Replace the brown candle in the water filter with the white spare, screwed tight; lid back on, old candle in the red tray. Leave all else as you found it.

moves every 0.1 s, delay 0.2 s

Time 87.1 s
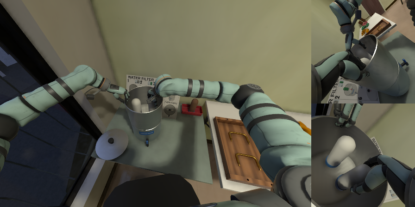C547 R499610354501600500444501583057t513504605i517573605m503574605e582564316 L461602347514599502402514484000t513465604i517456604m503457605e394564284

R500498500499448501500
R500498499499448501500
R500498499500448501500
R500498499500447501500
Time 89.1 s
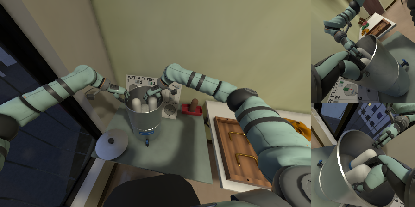C547 R499610354502600500400502505046t512511605i518569605m503569605e581568316 L462602347514599502402514484000t513465604i517456604m503457605e394564284

R500499498501553501500t501501500i499497500
R500499498500553500500i499495500
R500499499500553500500t501506500i500493500m501497500
R500498499501553500500t501512499i500489499m501495499
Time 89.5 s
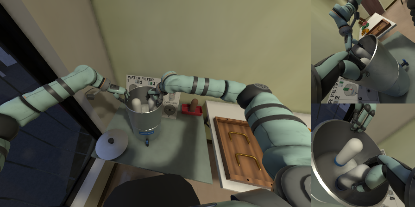C547 R499610354501600499433501574048t513509605i518570605m503570605e586563315 L462602348514599502402514484000t513465604i517456604m503457605e394564284

R500498499501552500500t501516498i499488498m500494499
R500498499501544500500t501508500i499494500m500498500
R500498499502530499500t500499500i500501500m500501500
Ri500502500m500502500
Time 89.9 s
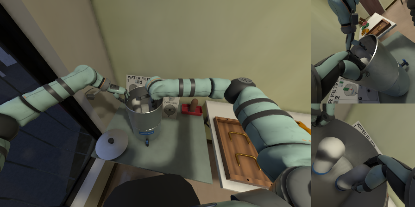C547 R499610354499600499503501600046t512509605i518568605m504568605e575560319 L462602347514599502402514484000t513465604i517456604m503457605e394564284

R500498499500496500500t500498500i500503500m500503500
R500498499500479500500t501498500i500503500m500503500
R501499499500462500500t501497500i500503500m500504500
R502499499500452500500
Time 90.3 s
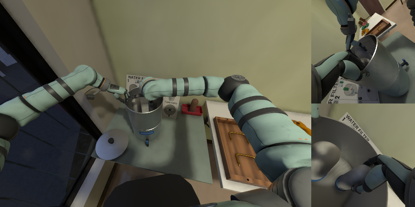C547 R499610354500600500513500599051t512507605i518571605m504571605e569558320 L462602347514599502402514484000t513465604i517456604m503457605e394564284

R502498499500448501500
R502498499500447501500
R502498499500447501500i500501500
R501498499500448501500
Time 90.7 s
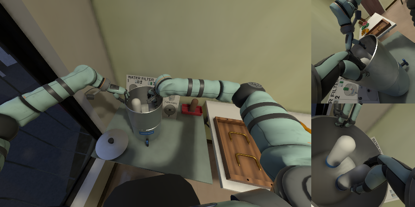C547 R499610354501600499445501583056t513505605i518573605m504574605e582562316 L461602347514599502402514484000t513465604i517456604m503457605e394564284

R500498500500448501500
R500498500500448501500
R500498499500448501500
R500498498500448501500
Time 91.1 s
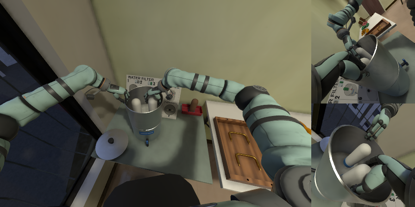C547 R499610354501600500402501519057t513504605i518574605m504574605e586564315 L462602347513599502402514484000t513465604i517456604m503457605e394564284

R500498498500448500500
R499498498500448500500
R499498498500448500500
R500498498501456499500t500505500i500495500m500495500
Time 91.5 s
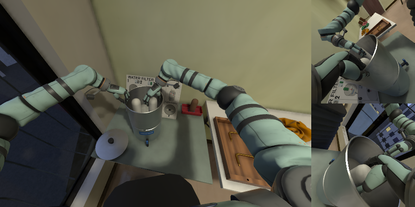C547 R499610354500600500417500444057t513504605i518574605m504574605e571567318 L462602347513599502402514484000t513465604i517456604m503457605e394564284

R501498498501470499500
hold
R502498498501504499500t500505500i500497500
R502499498501521499500t501523497i499486499m500493499
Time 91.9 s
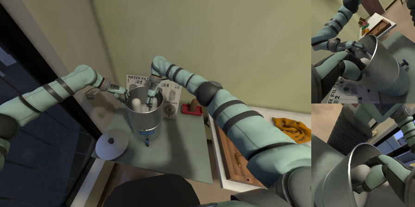C547 R499610354499600499459499409050t513508605i518570605m504570605e551563319 L462602347514599502402514484000t513465604i517456604m503457605e395564283

R502499499500539499500t503539489i499475495m500488497
R502499499500549500500t505541487i499474494m500487497
R502499499500552500500t504535489i499476494
R502498498500553500500t504527493i499481496m500490498
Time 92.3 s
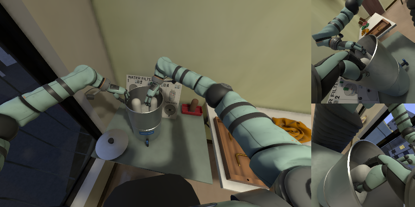C547 R499610354501600500426500432045t512511605i518568606m503568605e560566319 L462602347514599502402514484000t513465604i517456604m503457605e394564283

R501498498501553501500t503519497i499487498m500493499
R501499499501553501500t503513499i500490499m500495500
R501498499500552501500t502509499i500493499m500496500
R501498498500552500500t501507500i500494500m500497500e510489498
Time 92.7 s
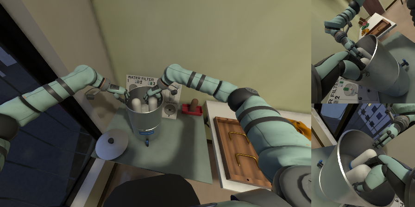C547 R499610354501600500400501505046t513511605i518569605m503569605e581567316 L462602347514599502402514484000t513465604i517456604m503457605e394564283

R500499498500552500500t501505500i499495500
R500499499501553501500t500504500i499495500m500497500
R500499499501553500500t500504500i499496500m500498500
R500498499501552500500t500507499i499494499m501497499
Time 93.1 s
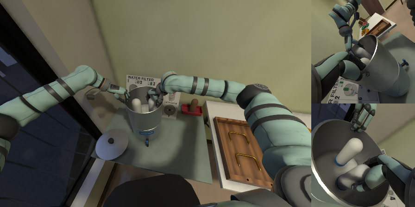C547 R499610354501600499433501574047t513509605i518569605m503569605e586563315 L462602348514599502402514484000t513465604i517456604m503457605e394564284

R500498499501552500500t500510499i500493499
R500498499501544500500t500505500i500497500m500498500
R500498499501530500500t500500501i500501500m499501500
R500498499500516500500t501499500i500502500m499502500
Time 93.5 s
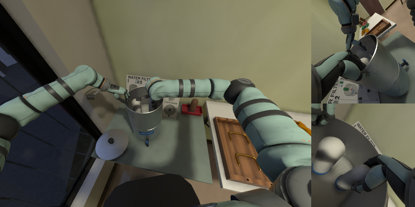C547 R499610354500600500503500600047t513509605i518569605m504568605e575560319 L462602348514599502402514484000t513465604i517456604m503457605e394564284

R501498499500507499500t501499500i500503500m500502500
Rt501498500i500503500m500503500
Rt501498500i500503500m500503500
Rt500498500
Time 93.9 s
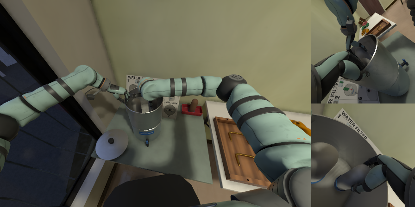C547 R499610354500600500525500597051t513507605i518571605m503570605e567558320 L462602348514599502402514484000t513465604i517456604m503457605e394564284

R500499498500496501500t500499500m500503500
R500499498500489501500
R500498499500477500500
R501499499500462500500
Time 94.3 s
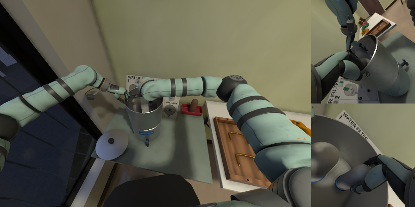C547 R499610354500600500521500598056t513505605i518573605m503573605e568558320 L462602348514599502402514484000t513465604i517456604m503457605e394564284

R502499499500452500500
R502498499500448500500
R502498499500447501500
R502499499500448501500
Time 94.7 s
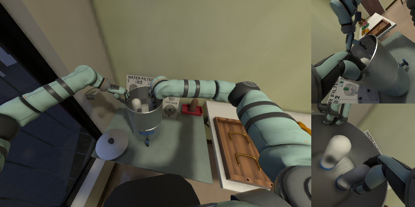C547 R499610354501600499462501593057t513505605i518573605m503574605e579562317 L462602348514599502402514484000t513465604i517456604m503457605e394564284

R501499499500448501500
R500498500499448501500
R500498500499448501500
R500498499500448501500
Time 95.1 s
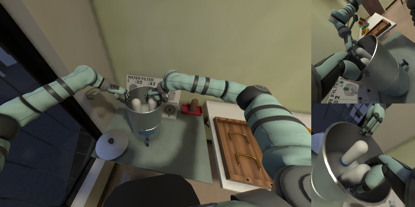C547 R499610354501600500408501538057t513505605i518574605m503574605e587564314 L461602348514599502402514484000t513465604i517456604m503457605e394564284

R500498498500448501500
R500498498500448500500
R499498498500447500500
R499498498500448500500
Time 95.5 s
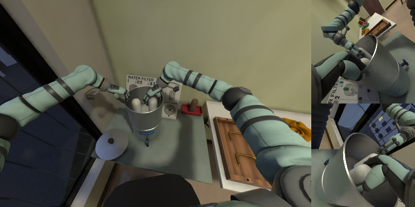C547 R499610354500600500408500462057t513505605i518573605m503574605e576568317 L462602347513599502402514484000t513465604i517456604m503457605e394564284

R500498498501456499500t499503499i500495500m500495500
R501498498501470499500
Rt500504500m500495500
R502498498501504499500t500505500i500497500m500498500
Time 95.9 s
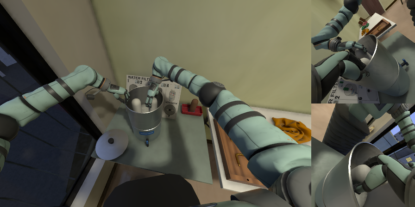C547 R499610354499600499454499411053t513506605i518571605m503572605e554564319 L462602347514599502402514484000t513465604i517456604m503457605e394564283

R502498498501522499500t501520498i499487499m501494499
R503499499500539499500t503534492i499478496m501490498
R502499499500549500500t504534491i499478495m500490497
R502499499501552500500t504528493i499480496m500490498
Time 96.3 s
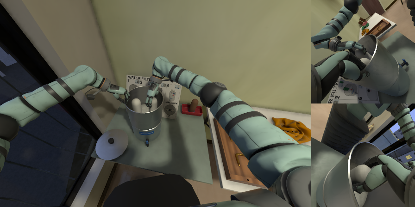C547 R499610354500600500440500420046t511509604i518568605m503568605e555564319 L462602347514599502402514484000t513465604i517456604m503457605e394564283

R502498498501553500500t504520497i499486498m500493499
R501498499500553501500t504514499i499489499m500495500
R501499499500553501500t503510499i499491499m500496500
R501499498501552501500t502508500i499493500m500497500e522490495
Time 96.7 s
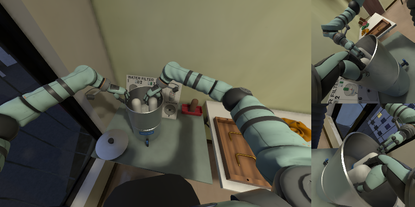C547 R499610354501600500401501485046t512510604i518568605m503568605e577568317 L462602347514599502402514484000t513465604i517456604m503457605e394564284

R501499498501552501500t501506500i500494500m500498500
R501499498500553501500t501505500i500495500
R500499499500552500500t501504500m500499500
R500499499500552500500m500498500
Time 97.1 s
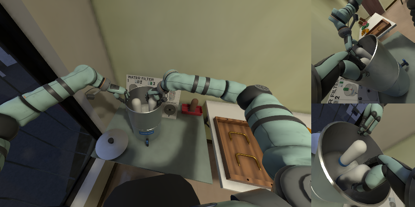C547 R499610354501600500420501559047t513509605i518569606m503569605e587564314 L462602347514599502402514484000t513465604i517456604m503457605e394564284

R500499499501553500500t501507499i499493499
R500499499501553500500t501512499i499491499m500496499
R500498499501544499500t500506500i500496500m500498500
R500498499501529499500t500500501i500501500m500501500
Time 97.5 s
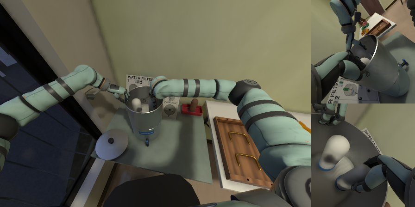C547 R499610354500600499486501599047t513509605i518568605m503568606e579561318 L462602348514599502402514484000t513465604i517456604m503457605e394564284

R500498499t500499500i500502500m500502500
R500498499500496500500t501499500i500503500m500503500
R500498499500479500500t501498500i500503500m500503500
R501499498500462500500t501497500i500503500m500504500
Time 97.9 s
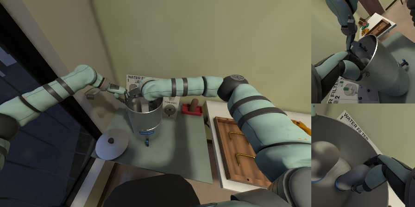C547 R499610354500600500520500598050t512507605i518570605m503569605e569558320 L462602347514599502402514484000t513465604i517456604m503457605e395564284

R502499498500452500500t500498500i500503500m500504500
R502498499500448500500
R502498499500447501500
R501498500500447501500
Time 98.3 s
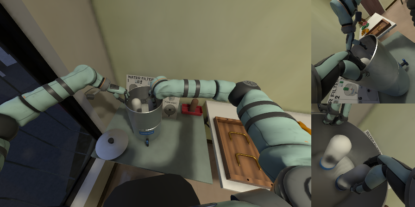C547 R499610353501600499462501593056t513505605i518573605m503574605e579562317 L462602347514599502402514484000t513465604i517456604m503457605e394564284

R501498500500448501500i499500500
R501498500499448501500
R500498500499448501500
R500498499500448501500
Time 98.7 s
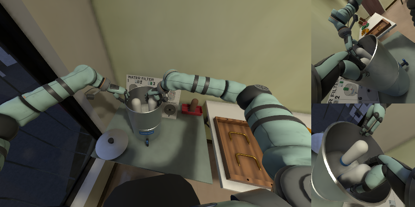C547 R499610354502600500408502538057t513505605i518574605m503574605e587564314 L462602347514599502402514484000t513465604i517456604m503457605e394564284

R500498498500447501500
R499498498500448501500
R499498498500448500500
R500498498500448500500
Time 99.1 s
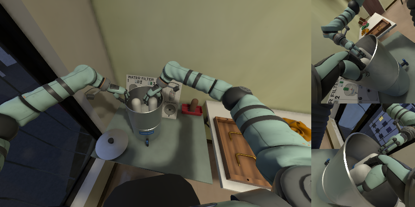C547 R499610354500600500408500461057t513505605i517574605m503574605e576567317 L462602347513599502402514484000t513465604i517456604m503457605e394564284

R500498499501456500500t500503500i500495500m501495500
R500498498501470499500
Rm500495500
R502498498501504499500t499503500i500498500
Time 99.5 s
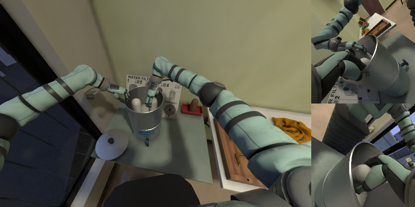C547 R499610354499600499454499411054t513506605i517572605m503572606e554564319 L462602347514599502402514484000t513465604i517456604m503457605e394564283

R502499498501522499500i501500500
R503499499500539499500t500506500i500495500m500497500
R502498499500549500500t502524496i500483498m500491498
R502498499500552500500t504540488i499472493m501485496
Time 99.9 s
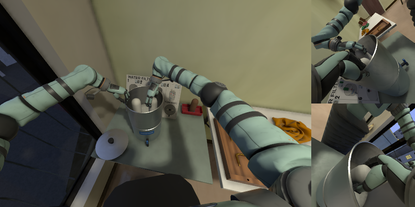C547 R499610354501600500440500420049t512507605i518570605m503569606e555564319 L462602347514599502402514484000t513465604i517456604m503457605e394564283

R502498499500553501500t505540487i499472493m501485496
R501498499501553501500t504532492i498478495m501488497
R501498499501552500500t503523495i498483497m500491498e530495492
R501498499500552501500t503515498i498488499m500494499
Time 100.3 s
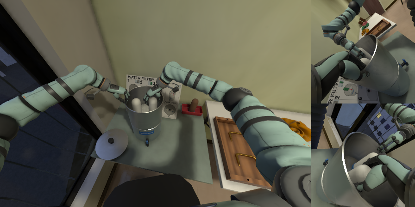C547 R499610354501600500401501485044t512511605i519568605m503568605e577568316 L462602347514599502402514484000t513465604i517456604m503457605e394564283

R501498498500553501500t502507499i499493499m500496499 Lt505462474i498526483m502519487
R501498498501552500500t501504499i499495499m501497499
R500498499501552500500t500501500i499496500m501498500
R500498499501553501500t499500500i499497500
